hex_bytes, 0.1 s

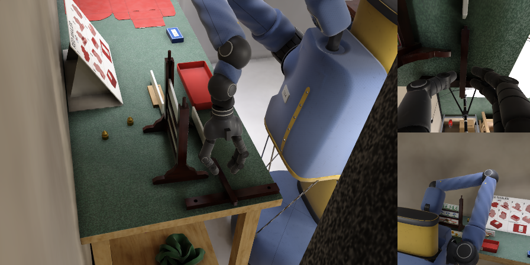R 131 941 894, 10 98 -19, 96 -5 28, 31, tips 0 -27 176, 15 26 178, -15 26 178. Base. Camera 1010, 4 67 74, 100 -6 0

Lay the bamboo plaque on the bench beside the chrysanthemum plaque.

84B7FD6F87FD822812C85800800800800800800800800800800800800
